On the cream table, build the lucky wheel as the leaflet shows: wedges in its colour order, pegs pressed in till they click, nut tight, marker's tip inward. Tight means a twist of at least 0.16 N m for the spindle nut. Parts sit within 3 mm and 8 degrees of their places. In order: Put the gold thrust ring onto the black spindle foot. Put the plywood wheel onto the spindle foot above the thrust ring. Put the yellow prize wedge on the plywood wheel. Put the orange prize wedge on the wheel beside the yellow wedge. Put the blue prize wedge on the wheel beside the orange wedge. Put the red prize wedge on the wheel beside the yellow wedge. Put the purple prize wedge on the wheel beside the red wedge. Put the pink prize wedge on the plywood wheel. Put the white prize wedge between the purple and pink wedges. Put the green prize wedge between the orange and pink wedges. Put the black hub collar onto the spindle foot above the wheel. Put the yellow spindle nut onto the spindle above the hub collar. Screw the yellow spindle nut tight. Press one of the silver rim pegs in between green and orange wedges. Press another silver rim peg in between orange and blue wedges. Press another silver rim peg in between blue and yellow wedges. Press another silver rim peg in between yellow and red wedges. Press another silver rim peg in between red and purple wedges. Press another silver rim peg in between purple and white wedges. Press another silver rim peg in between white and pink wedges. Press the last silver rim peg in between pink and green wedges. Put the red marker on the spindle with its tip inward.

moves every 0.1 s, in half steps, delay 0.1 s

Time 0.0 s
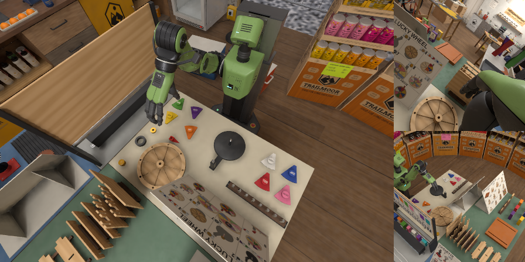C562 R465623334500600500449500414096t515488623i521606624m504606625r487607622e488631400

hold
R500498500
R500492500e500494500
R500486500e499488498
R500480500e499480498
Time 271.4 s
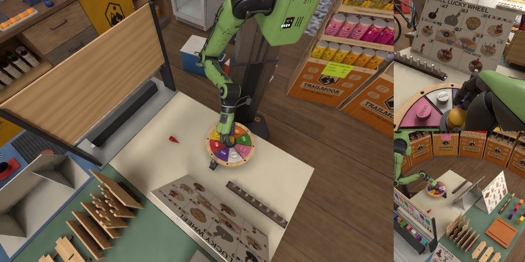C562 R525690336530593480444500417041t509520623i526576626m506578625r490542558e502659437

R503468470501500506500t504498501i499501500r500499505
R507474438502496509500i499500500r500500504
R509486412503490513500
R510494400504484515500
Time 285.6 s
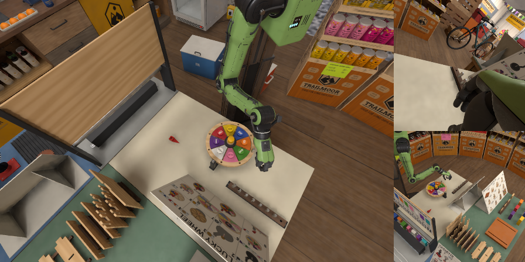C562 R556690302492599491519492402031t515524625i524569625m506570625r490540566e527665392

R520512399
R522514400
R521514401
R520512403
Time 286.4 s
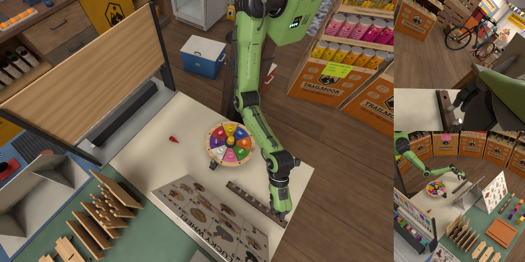C562 R563695263492599491520492402030t515524625i524569625m506570625r490541566e541652361

R505504471
R503502486
hold
hold
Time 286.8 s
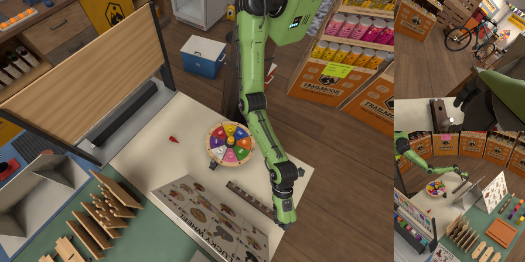C562 R565696255493599490520492402030t515524625i524569625m506570625r490541566e543647354

R500500500
hold
R500506500t500506500i500496500m500495500
R498516499
R499524497t500506500i500495500m500495500
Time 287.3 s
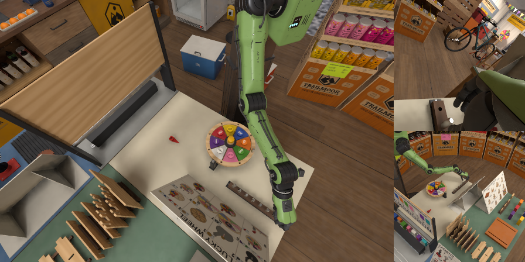C562 R565696255493599490520492402028t515525625i524569625m506569625r490541566e544647354

R501528498498498499500t500505500i500495500m500495500
R500528500t500505500i500495500m500495500
R499524502t500505500i500495500m500495500
R500514500t500505500i500495500m500495500
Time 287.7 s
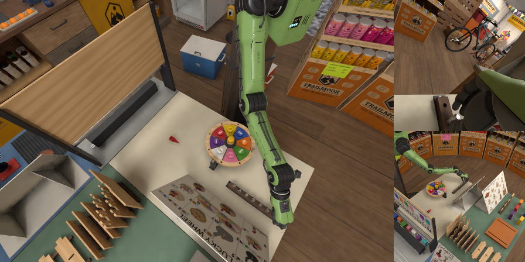C562 R565702255493599489521491403014t515533625i524562625m506562625r490541566e544647354

Ri500495500m500495500
Rt500504498i499499499m500499499
Rt500508497i499498499m500498498r500500498
Rt501510496i499498499m500497498r500500497
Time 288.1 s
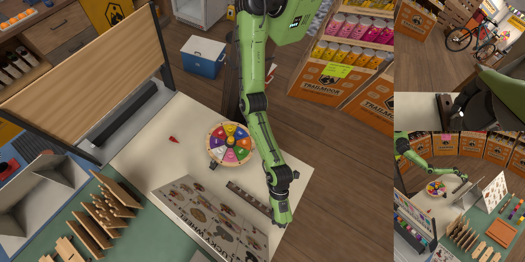C562 R565704255493599489521491403006t515536625i524557625m506558626r490541566e544647354

Rt500507498r500500497
R500492500t500504499m500497499r500500497
R500478500r500500497
R500470509i500498499r500500497
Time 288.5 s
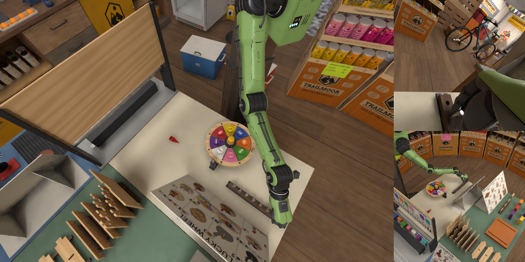C562 R565703255493599489521491403005t516537624i523557625m506559625r490541562e544647354

R504468529500498500500r500500497
R507474554500496500500
R509484578498494499500t500506498r500501499
R508492593500494500500t500507498m500496498r500501499
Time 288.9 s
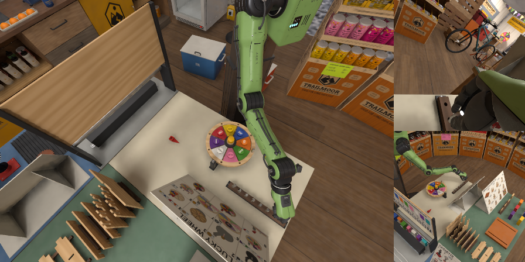C562 R566697261493599489522490403006t516537624i524557625m506558625r490541558e542652360

R507492601500494500500i499497499r500501499
R503492604500492500500t500508497r500501498
R500494605500494500500
R496492605501494498500m499496498r499501499
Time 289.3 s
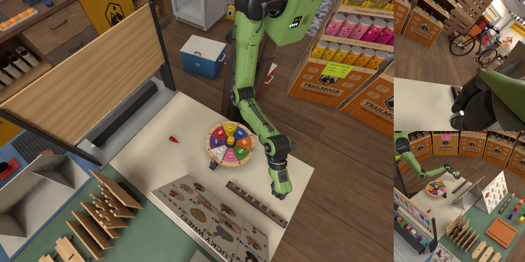C562 R567695282494599487527489404005t516538624i523557625m507558625r490542557e538662379

R491492605t500507498
R488494603502496501500
R483494603502496501500
R480492601
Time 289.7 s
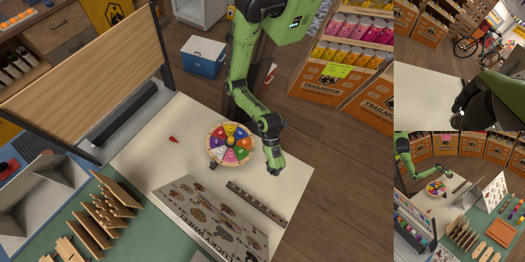C562 R565693304495599487530489405005t516538624i523557625m506558624r489543556e533667399

R475494601502498501500
R472494600
R467496595
R467498586502500501500
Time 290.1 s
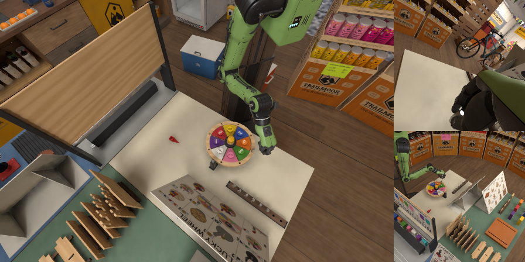C562 R559691329495599487532490406005t516538624i523557625m506558624r489543556e522665424

R471500575
R477504556502498501500t499506498m500497499
R485508535t499504499i500498500
R491506518r501500501
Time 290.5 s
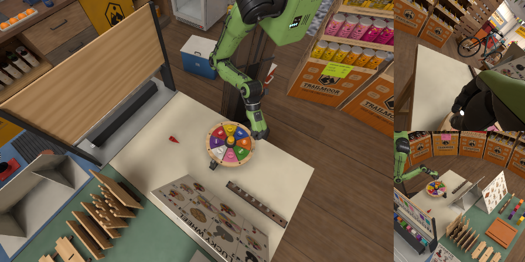C562 R553691343495599488533490406005t515538624i523557625m506558624r489543556e515660435

R497504507502500501500
Rt499505498
hold
hold
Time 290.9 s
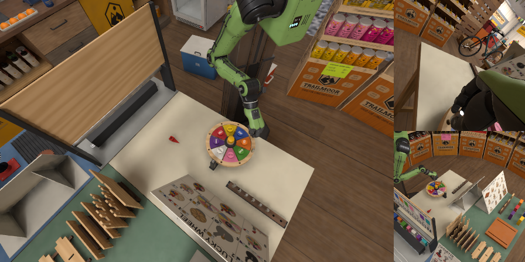C562 R552692345494599489533491406005t515537624i524557625m506558625r490543557e513659437

hold
hold
R501500498
hold
hold
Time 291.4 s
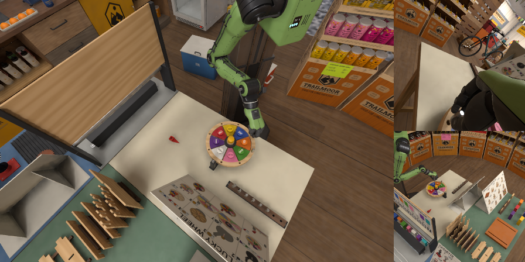C562 R552692345494599489533491406005t515537624i523557625m506558625r490543557e514659437

hold
R499500502496504494500t500509497i499497498m500495498
R499502506494506488500t501511497i499496498m500494498
R499504506497504492500r500500499
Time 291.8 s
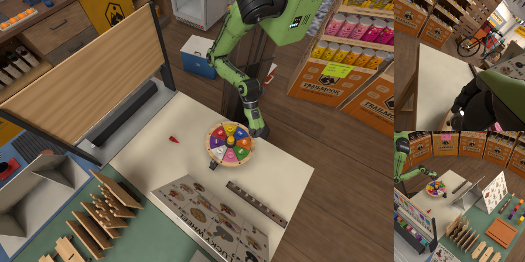C562 R552692345497599487531489406004t515537624i523556624m506558625r490543557e513658438

R501504503499502497500
R502506501
R500508500i499496499
R496506498
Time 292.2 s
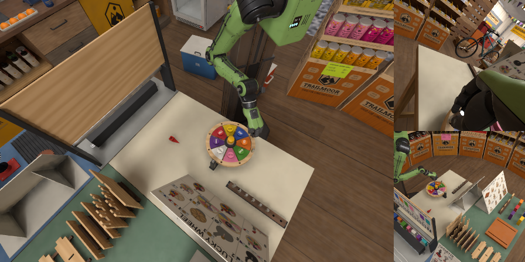C562 R553693346499599487529487405004t515538624i523556624m506558625r490543556e512657440

R495502497
R495502497
R495502497500502500500
R500502500500500500500
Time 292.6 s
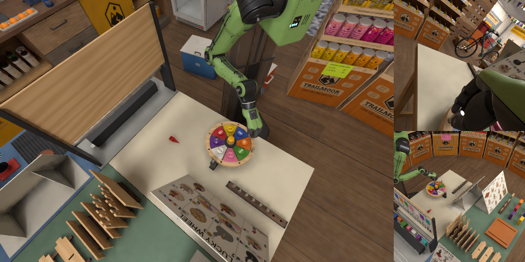C562 R552694345499599486529487405004t515538624i523557625m506558625r490543556e510657439

R505502503
R505504503
hold
Rt500511496i499495498m500493497
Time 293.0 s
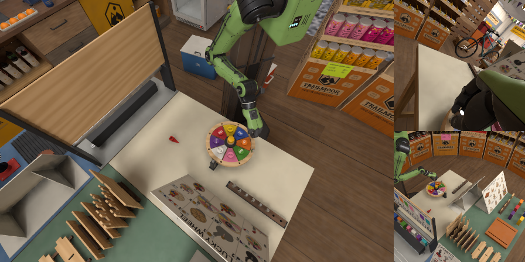C562 R552694345499599486529487405004t515538624i523557625m506558625r490543556e511657440

Rt500512496i499494498m500492497
Rt500514495i499493497m500491496
Rt500515494
hold
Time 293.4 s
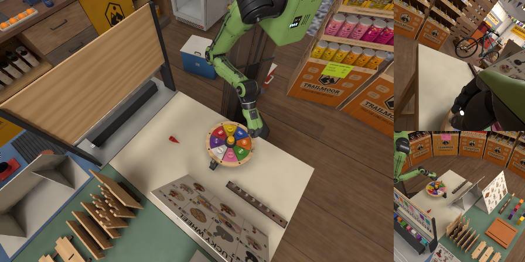C562 R552694345499599486529487405003t515538624i523556624m506558625r490543556e511657440

R501506498t499510497i499497499m499494497
R501510498
R501516498t500512496i499496499m500493497
R500520500t501514495i499495498
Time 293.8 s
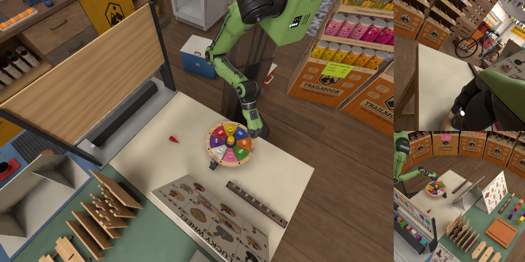C562 R552695345499599486529487405003t515538624i523556624m505557624r490543556e511657440

R500522500t501516494i499494498m500492497
R499524502502500501500
R500520500t501515495m499490496
R499514502
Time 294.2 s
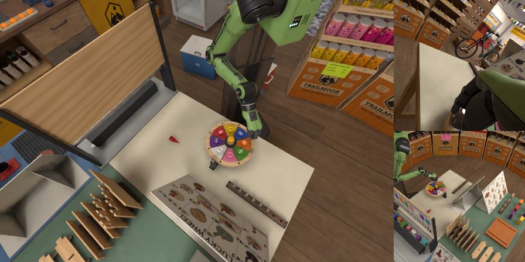C562 R552697345500599485530486406003t515539624i523555624m506558625r490543556e512657440

R499504502
R499496502
R499494502
hold
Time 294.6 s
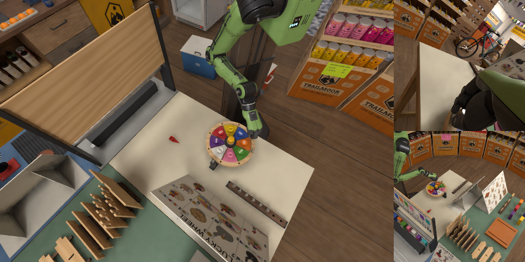C562 R552696345499599486530487405003t515539624i523556625m505558625r490543556e512657440

Rt500508497i499497499m500493497
R500500500
hold
hold
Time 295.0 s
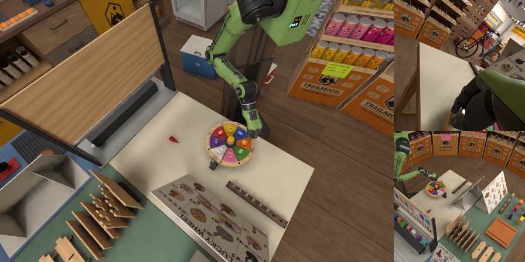C562 R552696346499599486530487405003t515538624i523556625m505558625r490543556e511657440

R500494500
R500490500
hold
R501496498
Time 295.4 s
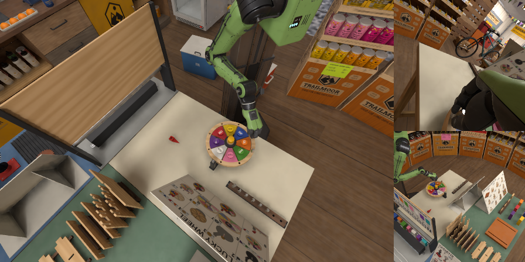C562 R552695346499599486529487405003t515538624i523556625m505558625r490543556e511657440

hold
hold
R500494500501498503500
R502490501502496505500
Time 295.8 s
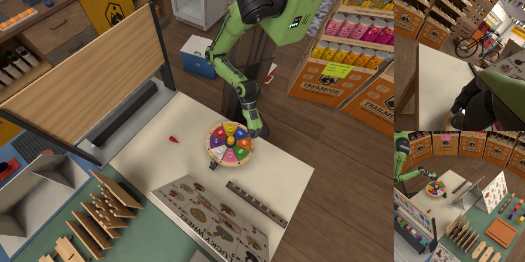C562 R552695345499599486530487405003t515538624i523556625m505558625r490543556e511657440

R503490499501496507500
R504494497501494507500
R503498499
hold
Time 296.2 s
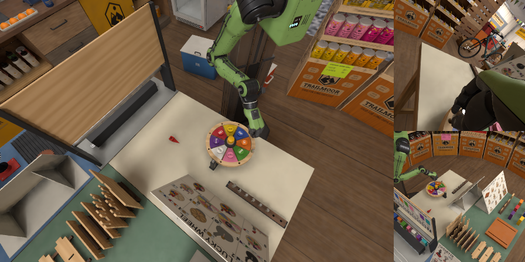C562 R553693345495599487534490406003t515538624i523556625m505558625r490543556e513658439

hold
R500500500501502498500
R502500501501504498500
R502502501501504498500
R500502500501504498500
